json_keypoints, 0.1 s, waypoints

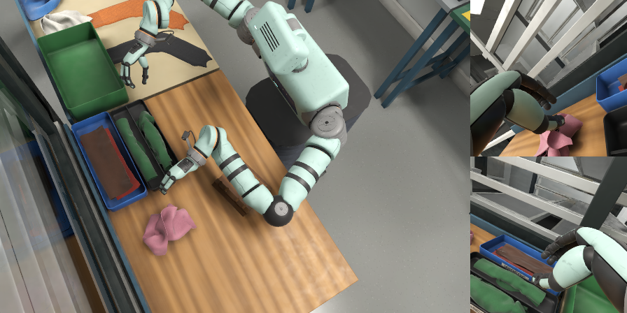R 612 -158 1018, 17 51 -84, 97 6 23, 25, tips 13 21 105, 18 58 105, 4 58 105. L 671 138 894, 61 15 -78, -70 -34 -62, 20, tips 13 -23 104, 17 -56 105, 3 -55 106. Base. Camera 741 506 1938, -27 -31 -91, -87 49 8
{"right": {"points": [592.1, -219.4, 1119.0, 590.3, -159.8, 1012.5, 634.0, -157.0, 1022.8], "thumb": [12.6, 20.6, 104.5], "index": [17.7, 58.1, 105.5], "middle": [3.7, 58.1, 105.3]}, "left": {"points": [597.3, 119.8, 987.4, 656.6, 131.4, 881.7, 684.7, 145.1, 906.5], "thumb": [12.7, -22.9, 104.5], "index": [17.5, -55.8, 105.3], "middle": [3.5, -55.1, 105.7]}, "base": [0.0, 0.0, 0.000]}

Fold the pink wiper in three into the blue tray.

{"right": {"points": [592.9, -218.9, 1118.0, 591.0, -159.3, 1011.5, 634.8, -156.5, 1021.8], "thumb": [12.8, 21.0, 104.6], "index": [17.7, 57.9, 105.4], "middle": [3.7, 58.2, 105.3]}, "left": {"points": [593.9, 141.1, 953.0, 657.8, 163.6, 851.9, 681.2, 181.5, 878.5], "thumb": [12.7, -22.8, 104.5], "middle": [3.5, -55.2, 105.7]}, "base": [0.2, -0.7, 0.000]}
